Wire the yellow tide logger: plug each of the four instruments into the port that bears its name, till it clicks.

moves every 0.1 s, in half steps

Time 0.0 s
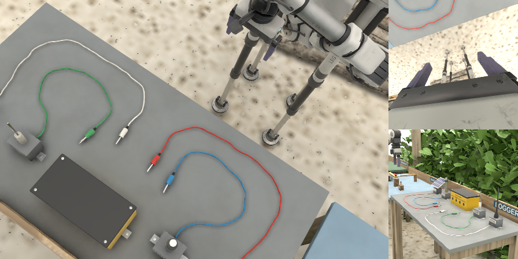C567 R557715401500600500421500562110e634700381

hold
B505500500
B517500500
B529500500
B533500500
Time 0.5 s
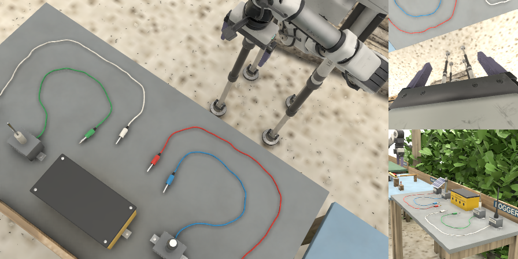C567 R552715394500600500421500562110e630700376

B525500499
hold
hold
hold
hold
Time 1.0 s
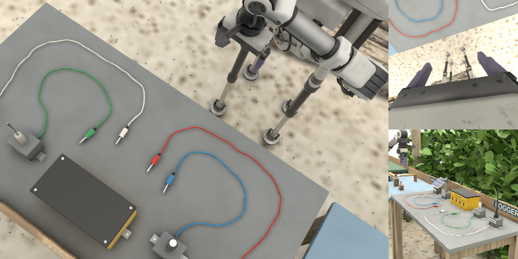C567 R550714391500600500422500562110e626700371

hold
hold
hold
hold
R489518491498500502500
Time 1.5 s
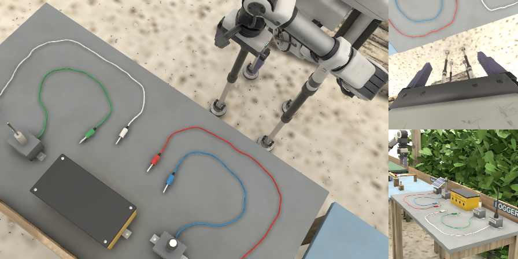C567 R549715391500600500421500562110e626700371

R476536482496500502488
R463558471492498505500
R453572464489496507468
R448582458487496509500e494524482
R446586456485496511470e494524482
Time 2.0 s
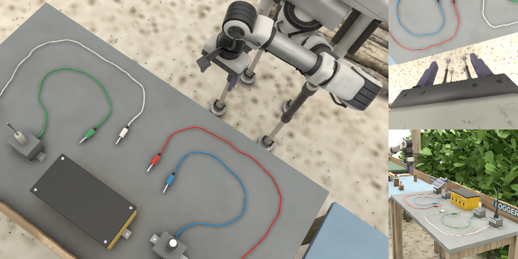C567 R538733382495599491420501560071e624705367

R444586455483496514500e485542471
R444586455481496516473e477560462
R444586453481496516500
R444586455481496514488
R444584455481496514500
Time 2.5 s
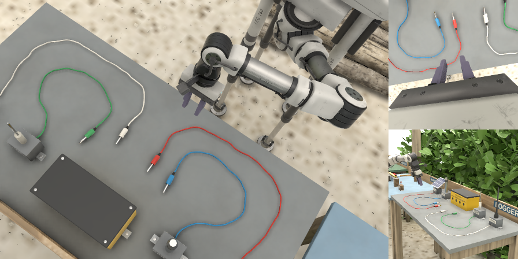C567 R523757369483595474418501557032e619717359

R444586455481496514500
R448586454483496514500
R450586456485496511500
R452586456489498507500
R456582460492498505500
